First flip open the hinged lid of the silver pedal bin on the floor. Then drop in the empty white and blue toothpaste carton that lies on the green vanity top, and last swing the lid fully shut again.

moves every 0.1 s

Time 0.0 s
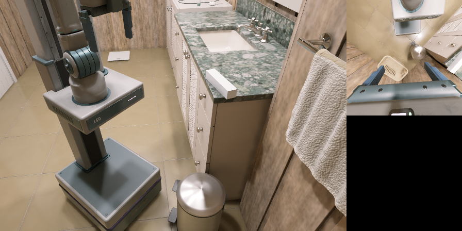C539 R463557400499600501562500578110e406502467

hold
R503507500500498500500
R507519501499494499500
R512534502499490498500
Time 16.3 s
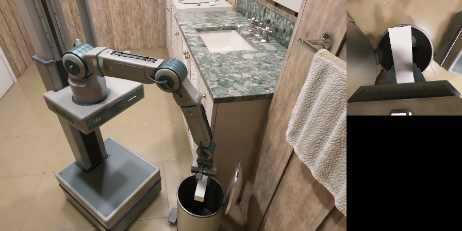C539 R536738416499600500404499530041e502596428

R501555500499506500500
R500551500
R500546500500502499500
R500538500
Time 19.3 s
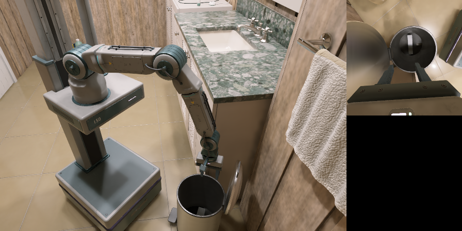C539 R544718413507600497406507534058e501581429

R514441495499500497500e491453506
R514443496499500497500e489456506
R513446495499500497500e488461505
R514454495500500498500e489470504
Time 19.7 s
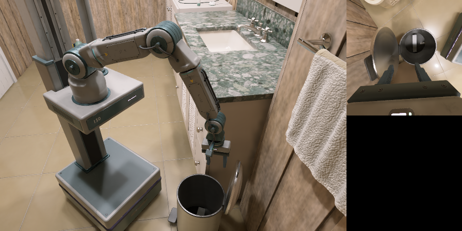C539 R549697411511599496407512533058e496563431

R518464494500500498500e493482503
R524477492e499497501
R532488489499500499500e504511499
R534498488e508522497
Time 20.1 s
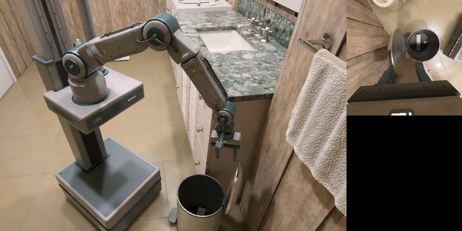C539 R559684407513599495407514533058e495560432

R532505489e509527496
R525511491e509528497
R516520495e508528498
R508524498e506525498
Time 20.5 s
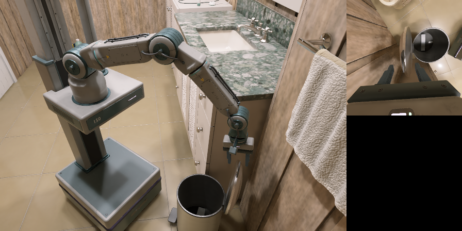C539 R569688404513599495407514533058e499572431

R503523499500500499500e504519499
R501516499
hold
hold
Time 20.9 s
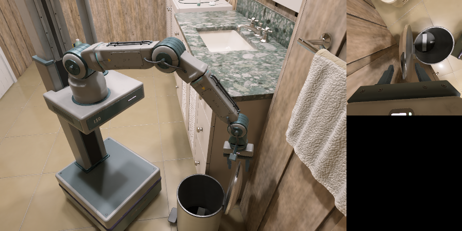C539 R570695403514599495407515533058e500578430

hold
hold
R489498503500500500491
R479496507500500500480
R470496510499500497500
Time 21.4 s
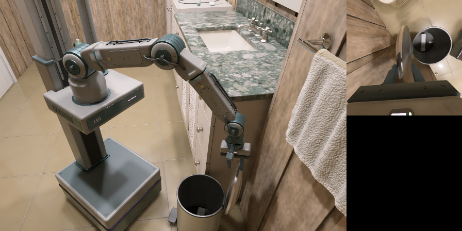C539 R566694405514599495407515533038e499573430

R467500512498500493500
R461505513496500487500
R458508514494500483500
R456512514493500481500
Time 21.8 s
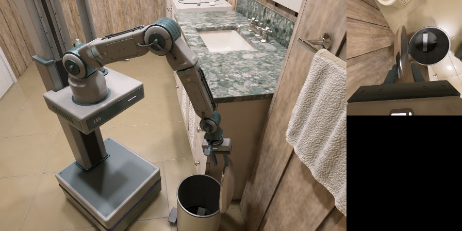C539 R551695410530595489411532532038e495561431

R457515514493500481500
R459519514494500482500
R461522513495500485515e507526491
R466526512497500491500
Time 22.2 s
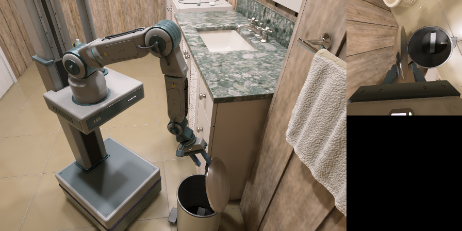C539 R535702416552583481422555528054e497565429

R470530510499500496531
R473539509
R474547508500500500524
R480548507e506552495
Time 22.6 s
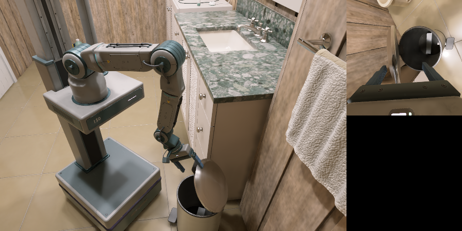C539 R523718420555581480424558528106e500582427

R486544505500500500504
R489541503
R489540503
R490539504
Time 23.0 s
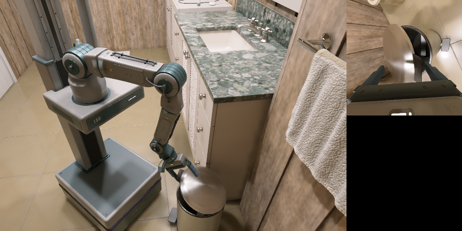C539 R518735422555581480424558528110e501601426

R492538503
R495532502
R497525501e496524500
R499517500e496517498
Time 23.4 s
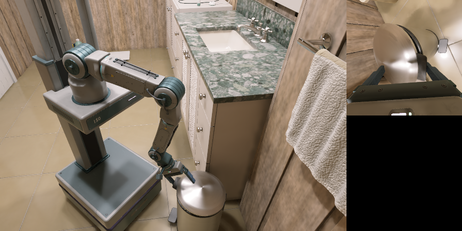C539 R515748423555581480424558527110e500614427

R499512500
R500507500
R500505500
R500505500
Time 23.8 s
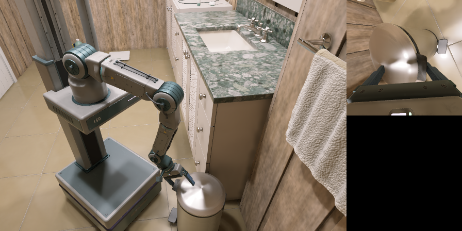C539 R515752423555581480424558528110e499618427

R500505500
R500504500
R500504500
hold
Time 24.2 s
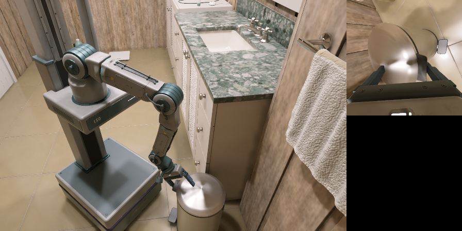C539 R515754423555581480424558528110e498620427

hold
hold
R494493502500500501500
R487484505
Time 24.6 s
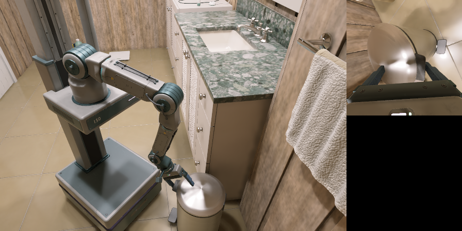C539 R513753424554582480423558528110e499619427

R481474506501500504500
R481468506503500507500
R485461505503500509500e505452496
R490458504504500510500
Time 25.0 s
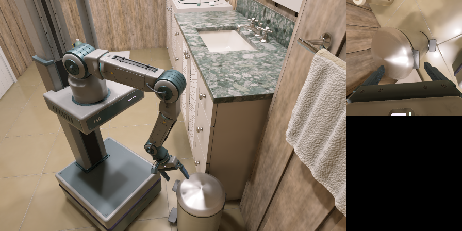C539 R507739426546587483418549529110e501606427

R494458502504500512500
R496461501504500513500
R498469501504500511500
R499478501503500508500
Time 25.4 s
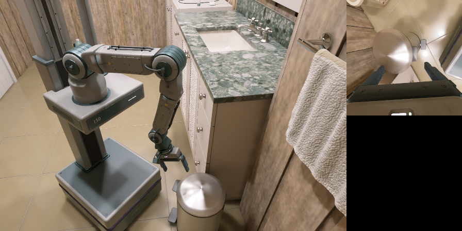C539 R505725427532594488412534532110e501584428

R499489500
R500496500500500502500
hold
hold
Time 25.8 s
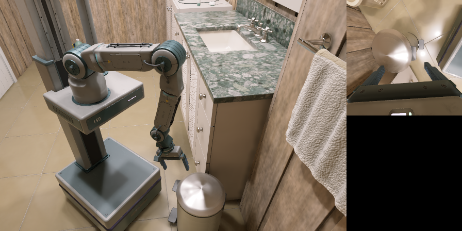C539 R505723427529595489411531532110e500580428

hold
hold
hold
hold
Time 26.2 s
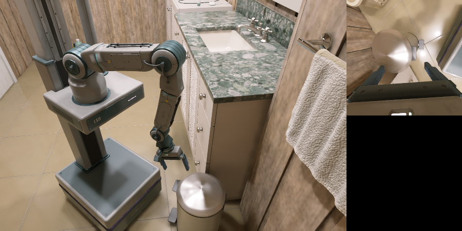C539 R505723427529595489411531532110e500580428

hold
hold
hold
hold
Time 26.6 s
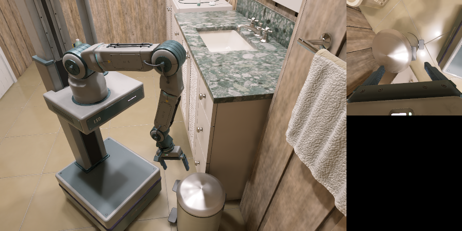C539 R505723427529595489411531532110e500580428

done
